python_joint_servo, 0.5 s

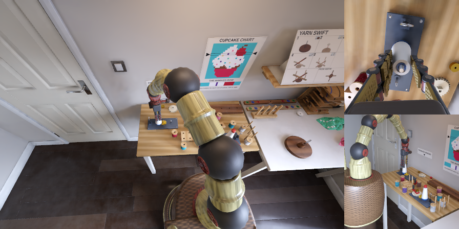R joints -20 33 29 77 0 40 -77, 640 221 116, 0 0 -100, 99 12 0, 35. Torso joints 297. Base. Camera 52 187 977, 56 -7 -82, -12 -99 0
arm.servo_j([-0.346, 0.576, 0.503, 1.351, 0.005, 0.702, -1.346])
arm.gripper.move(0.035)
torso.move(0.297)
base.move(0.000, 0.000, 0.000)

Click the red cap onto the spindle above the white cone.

arm.servo_j([-0.346, 0.592, 0.475, 1.369, 0.007, 0.694, -1.348])
arm.gripper.move(0.049)
